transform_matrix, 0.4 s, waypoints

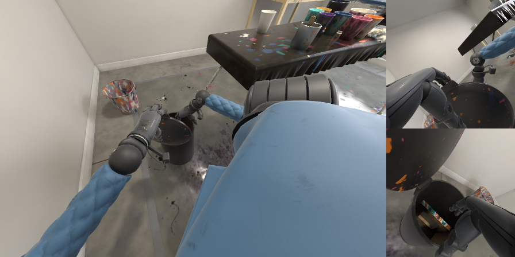R 502 -522 384, -8 -13 -99, 96 24 -11, 93, tips 17 -7 124, 29 103 125, 6 103 125, -17 101 121. L 514 -317 591, 17 -54 -83, -25 79 -56, 96, tips 17 13 122, 28 -99 125, 6 -107 125, -18 -107 121. Camera 272 -71 985, 24 -56 -79, -92 -39 0
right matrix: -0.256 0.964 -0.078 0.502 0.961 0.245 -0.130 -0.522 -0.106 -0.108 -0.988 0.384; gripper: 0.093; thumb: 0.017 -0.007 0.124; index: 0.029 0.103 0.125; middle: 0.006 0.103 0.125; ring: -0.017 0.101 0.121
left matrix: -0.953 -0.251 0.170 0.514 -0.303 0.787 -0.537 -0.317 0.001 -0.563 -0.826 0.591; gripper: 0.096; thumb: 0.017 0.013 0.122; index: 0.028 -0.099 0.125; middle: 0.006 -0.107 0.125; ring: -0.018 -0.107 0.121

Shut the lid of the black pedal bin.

right matrix: -0.082 0.994 -0.067 0.401 0.964 0.062 -0.257 -0.529 -0.251 -0.086 -0.964 0.398; gripper: 0.094; thumb: 0.017 -0.009 0.123; index: 0.029 0.102 0.125; middle: 0.006 0.102 0.125; ring: -0.018 0.102 0.121
left matrix: -0.953 -0.249 0.170 0.507 -0.302 0.790 -0.534 -0.297 -0.001 -0.560 -0.828 0.613; gripper: 0.095; index: 0.028 -0.093 0.126
